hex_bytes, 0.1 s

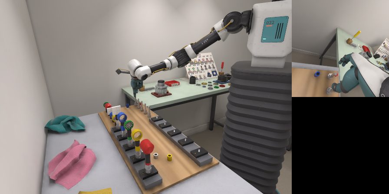R -85 355 1078, 0 100 0, -1 0 100, 66, tips 15 6 124, 24 87 125, 6 87 125, -10 40 66, -21 39 60. Base. Camera 459, -1 34 94, 100 4 0

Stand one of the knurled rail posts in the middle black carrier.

8047F98788008008006648018188008007E98008007E5800800800800800800800800800800
